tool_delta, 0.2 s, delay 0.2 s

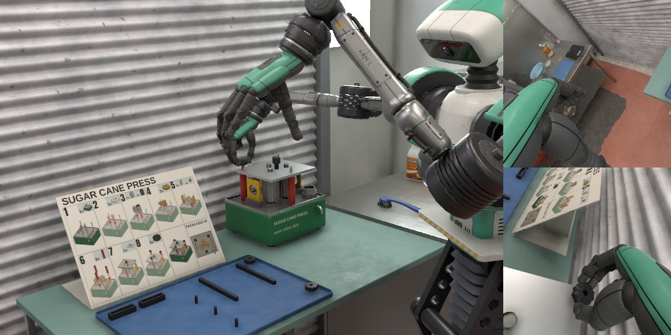R -49 495 1897, 2 100 -1, -91 1 -42, 25, tips 14 26 124, 24 65 126, 6 66 126, -10 43 56, -22 42 51. L 7 213 964, 0 100 0, 98 0 18, 96, tips 15 12 123, 21 -106 124, 4 -106 125, -13 -107 122, -28 -104 102. Base. Camera 739, -1 26 96, 100 4 0

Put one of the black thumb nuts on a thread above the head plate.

R501500512496498500485t503512497i498495498m500494498r500500500l501499500 L500500500 B500500500
